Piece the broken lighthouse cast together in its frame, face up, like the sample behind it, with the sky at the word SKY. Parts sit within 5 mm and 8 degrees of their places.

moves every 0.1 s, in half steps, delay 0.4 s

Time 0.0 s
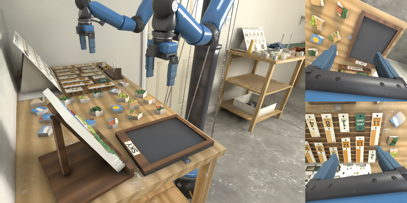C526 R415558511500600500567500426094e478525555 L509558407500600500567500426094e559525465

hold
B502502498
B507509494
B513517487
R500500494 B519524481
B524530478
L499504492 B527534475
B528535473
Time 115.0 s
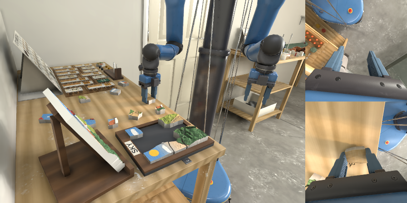C526 R501603460500600500575500566046e533551532 L612586432500600500591500459060e633543507

R503456495
R517442469500502500500
R534442437500506500500
R549464409502508499500
R557488396501508497500
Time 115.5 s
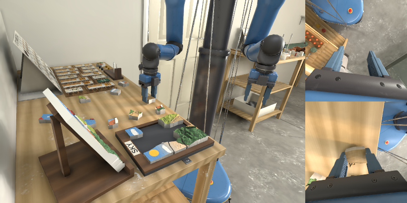C526 R500601460500600500575500566045e533551532 L612586432500600500591500459060e633543507

R560500391499508498500
R561502390499508498500
R561500390499510498500
R561500390497510499500
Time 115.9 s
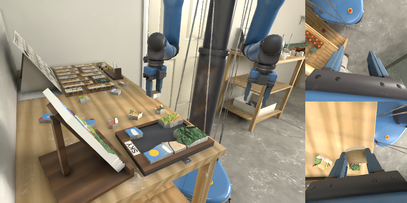C526 R507591448499600500577500564045e526553522 L612586432500600500591500459060e633543507

R559502395498508501500
R552502406500508500500
R538500429499506498500
R525500454
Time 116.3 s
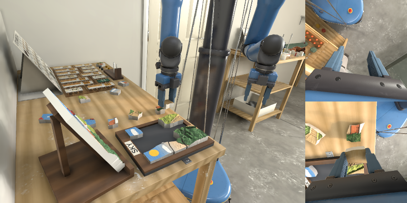C526 R520591424500600501581500558045e523554501 L612586432500600500591500459060e633543507

R512500479
hold
hold
hold
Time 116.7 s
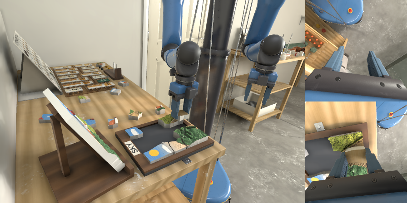C526 R531591404500600501584500554045e525550482 L612586432500600500591500459060e633543507

R498510501500502500500
R498522501
R499528503
R501530502
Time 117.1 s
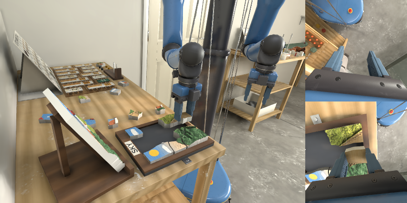C526 R533591402500600500584500554045e526549480 L612586432500600500591500459060e633543507

R500526500
R500518500
R503512503
R506508504
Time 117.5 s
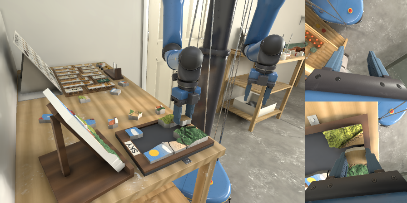C526 R532595402500600500585500553045e526549480 L612586432500600500591500459060e633543507

hold
hold
hold
R503500501
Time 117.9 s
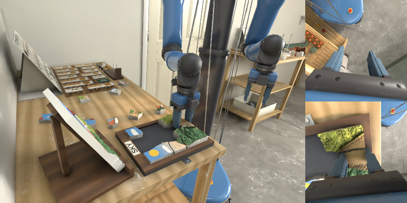C526 R533600402500600500585500553045e526550481 L612586432500600500591500459060e633543507

R500500500500500500510
R500500500500500500507
hold
hold
hold
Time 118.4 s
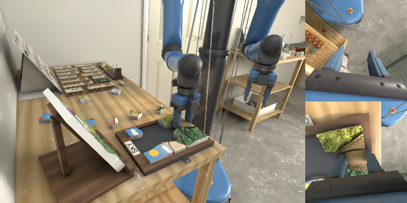C526 R533601402500600500585500553045e526550482 L612586432500600500591500459060e633543507

hold
R500496500
R500478500
R497462503500506500500
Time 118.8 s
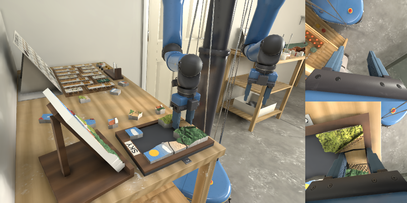C526 R533601402500600500585500553052e526550481 L612586432500600500591500459060e633543507

R475464512500536500500
R450474522500568500507
R435486527500588500500
R430496531502596499500
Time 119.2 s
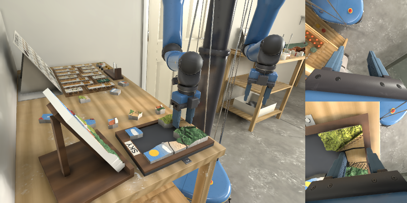C526 R533597402500600500585500552052e526550481 L612586432500600500591500459060e633543507

R430502531502598499500
R430502531500600500500
R430502531501600502500
R429502529501600502500
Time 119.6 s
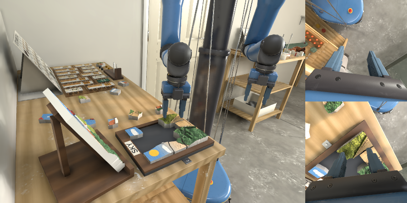C526 R522593407500600500600500502052e523551485 L612586432500600500591500459060e633543507

R430502531500598500500
R432502530500596500500
R436502529501590502500
R443502525501582502500
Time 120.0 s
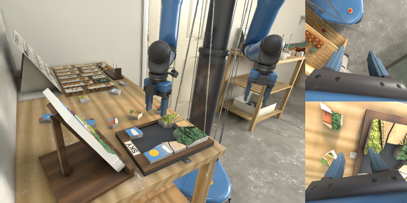C526 R506593414500600500574500432059e520552490 L612586432500600500591500459060e633543507

R457500518500560500500
R474500510500538500500
R489500506501518502500
hold
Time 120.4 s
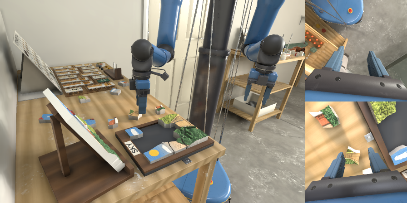C526 R491594420500600500511500401059e518552493 L612586432500600500591500459060e633543507

R500498500
hold
hold
hold
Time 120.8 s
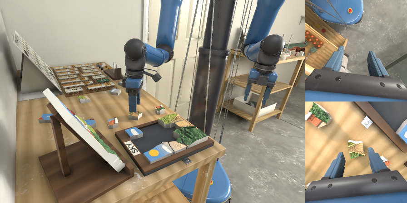C526 R486594422500600500486500401059e517553494 L612586432500600500591500459060e633543507

R502516499
R504530499
R504534499
R502530499
R500524500
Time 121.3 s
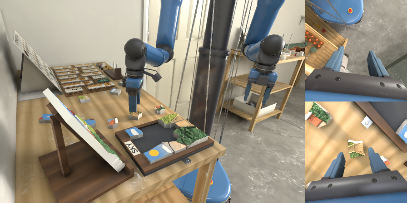C526 R486594422500600500487500401059e517553494 L612586432500600500591500459060e633543507

R500514500500500500460
R501506502500500500460
R501500502500500500460
R500500500
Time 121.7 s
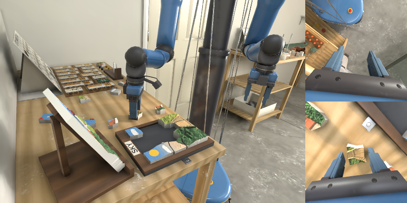C526 R487601422500600500487500401059e517553495 L612586432500600500591500459060e633543507

R500500500500500500460
R500500500500500500490
R500496500500500500490
R500478500500500500490
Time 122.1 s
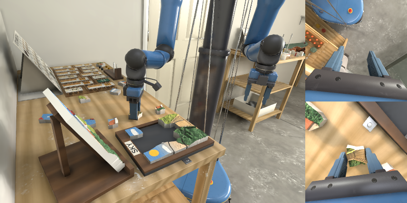C526 R487602422500600500487500401042e517553495 L612586432500600500591500459060e633543507

R503458497500496500500
R517444486500470500500
R534440474500438500500
R546460466500416500500
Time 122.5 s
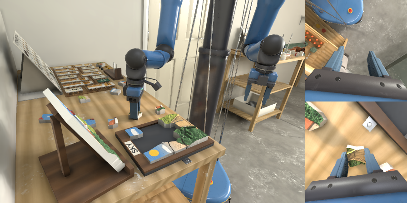C526 R487602422500600500487500401041e517553495 L612586432500600500591500459060e633543507

R553486462502404499500
R554500460502398499500
R554502460499398498500
R554502460499398498500
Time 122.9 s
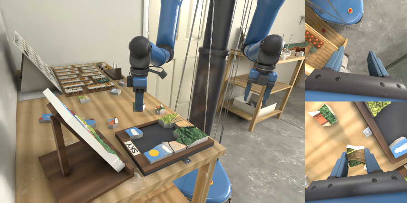C526 R492590418499600499519500402041e517552492 L612586432500600500591500459060e633543507

R557502461499398498500
R556500459500398500500
R554500460500398500500
R551500463499404498500
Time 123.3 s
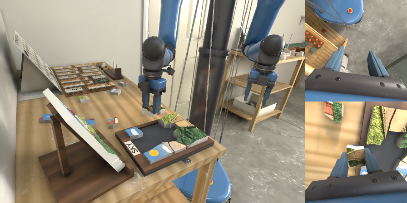C526 R504590409500600500582500443041e518551486 L612586432500600500591500459060e633543507

R546500466499414498500
R533500477500438500500
R520500485498460501500
R510500493497480499500
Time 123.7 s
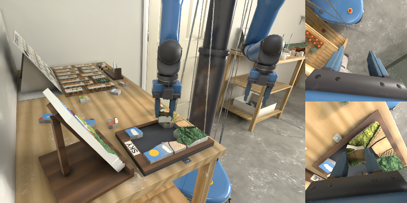C526 R516590401500600501599500517041e521549479 L612586432500600500591500459060e633543507

hold
R500498500500500500500
hold
R500500500
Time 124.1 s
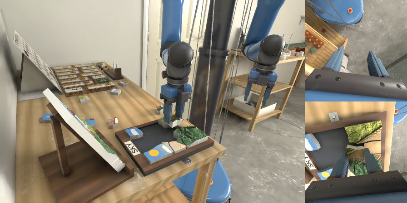C526 R523591396500600500583500556041e523547474 L612586432500600500591500459060e633543507

R499506503503500497500
R499512503506500492500
R498516501508500487500
R497518499510500484500
R497518499510500486500
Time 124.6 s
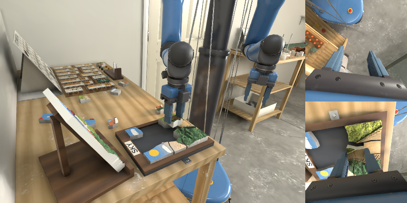C526 R523591396500600500583500556041e523547474 L612586432500600500591500459060e633543507

R499516498507500489500
R500516500504500492500
R501514502501500497500
R501510502
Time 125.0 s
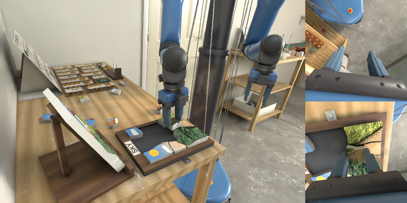C526 R523594396509599506582489556041e521546472 L612586432500600500591500459060e633543507

R503506501
R503502501
hold
hold
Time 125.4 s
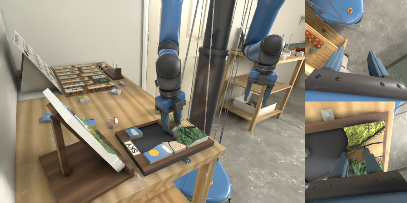C526 R522598396514598510581483556041e520545470 L612586432500600500591500459060e633543507

R501500502500500500510
R501500502500500500506
hold
hold
hold
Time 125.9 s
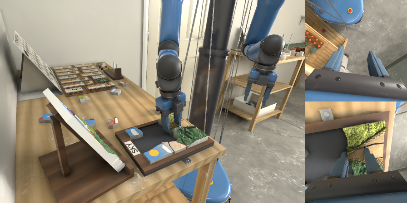C526 R523599396514599510581483556041e520545470 L612586432500600500591500459060e633543507

hold
R503500501
R508500506
R511500507
R508500504
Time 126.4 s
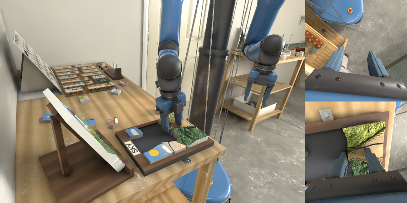C526 R523599396514599510581483556047e520545470 L612586432500600500591500459060e633543507

R503500501
R500500500
R497500499
hold
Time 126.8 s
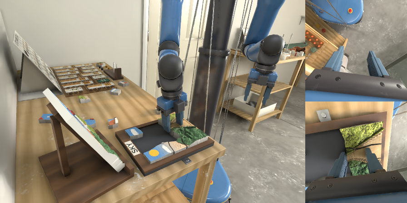C526 R524598397514599509581483555048e521545471 L612586432500600500591500459060e633543507

hold
hold
R500478500
R492460501
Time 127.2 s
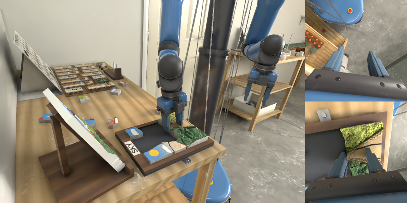C526 R524599397514599510581483556047e521545471 L612586432500600500591500459060e633543507

R455464504499502503500
R415478508497506505519
R390492512498508507500
R380500511498508507500
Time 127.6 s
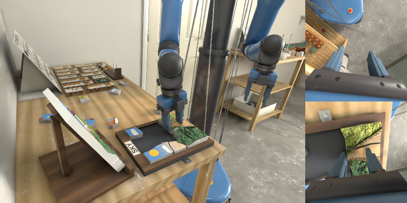C526 R524595397514599509581483556047e521545470 L612586432500600500591500459060e633543507

R380504511496508508500
R382504511496508508500
R382504511496508508500
R380504511496510508500
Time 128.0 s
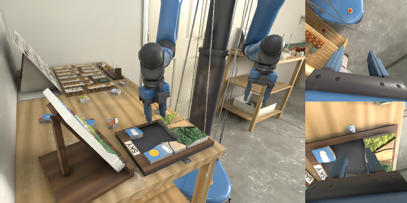C526 R504592398511599507584487552047e516545471 L612586432500600500591500459060e633543507

R380504511496510508500
R382504512496508508500
R388502511496508508500
R400502509498506507500
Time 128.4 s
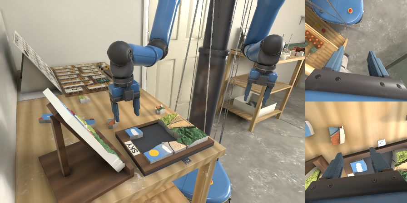C526 R478593401507600504588492547066e507544471 L612586432500600500591500459060e633543507

R427502507497504505500
R453500504497504505500
R480498502
R496498499
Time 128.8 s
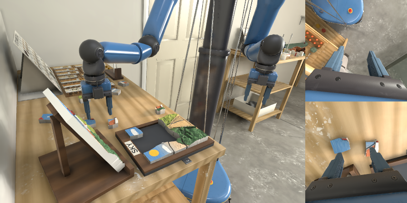C526 R453594403502600501591497541066e497540469 L612586432500600500591500459060e633543507

R502500499500500500500
hold
hold
R500500500
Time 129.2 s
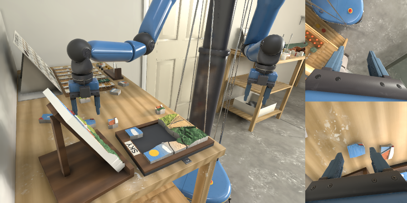C526 R444594404500600500592500539066e492538468 L612586432500600500591500459060e633543507

R500508500
R502524499
R503536501
R500536500
R500530500
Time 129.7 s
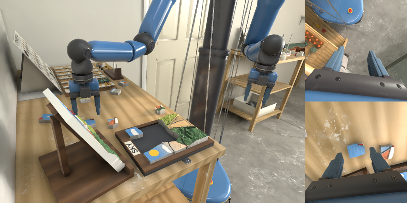C526 R444594404500600500592500539066e492538468 L612586432500600500591500459060e633543507

R500520500
R500510500500500500460
R500502500500500500460
R500500500500500500460
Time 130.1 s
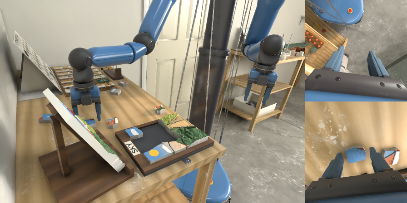C526 R444601404500600500592500539066e492538468 L612586432500600500591500459060e633543507

hold
R500500500500500500460
R500498500500500500490
R500486500500500500490
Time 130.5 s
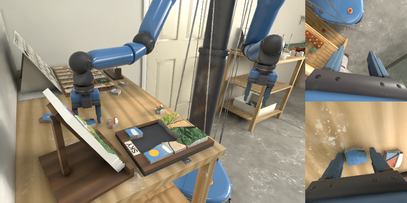C526 R444603404500600500592500539064e492538468 L612586432500600500591500459060e633543507

R500466500500500500490
R520448498500498500500
R556438491500496500500
R589450484500494500500
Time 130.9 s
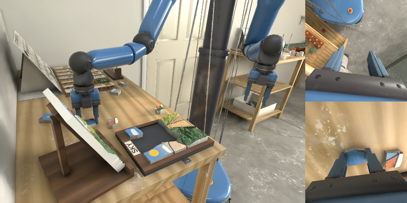C526 R444603404500600500592500539048e492538468 L612586432500600500591500459060e633543507

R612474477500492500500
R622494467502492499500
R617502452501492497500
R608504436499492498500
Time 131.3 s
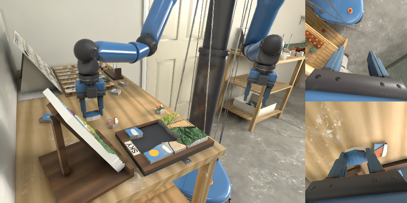C526 R452592402500600500591501541048e495540469 L612586432500600500591500459060e633543507

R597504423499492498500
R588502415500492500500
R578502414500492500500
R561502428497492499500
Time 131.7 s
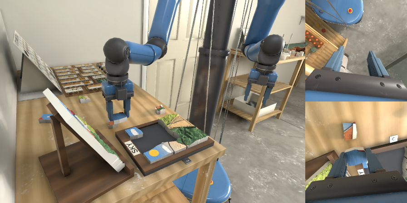C526 R477590394500600500589500546049e506542468 L612586432500600500591500459060e633543507

R540500449
R522498472
R509498489500498500500
hold
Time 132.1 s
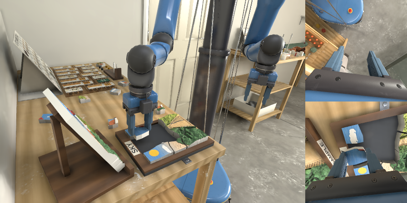C526 R496591376500600501586500552048e511535455 L612586432500600500591500459060e633543507

hold
hold
R498502501505502503500
R498504501510502505500
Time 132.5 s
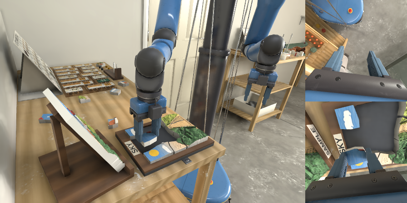C526 R500591370500600500584500554048e513531449 L612586432500600500591500459060e633543507

R500502500511500507500
R500502500509500508500
R500506500
R501512502
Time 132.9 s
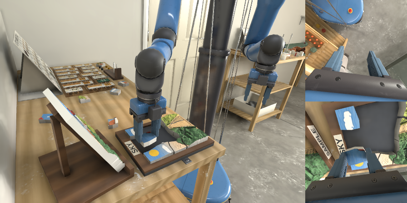C526 R500592371499600503585499553048e513530448 L612586432500600500591500459060e633543507

R501522502
R500528500
R500524500
R499518498
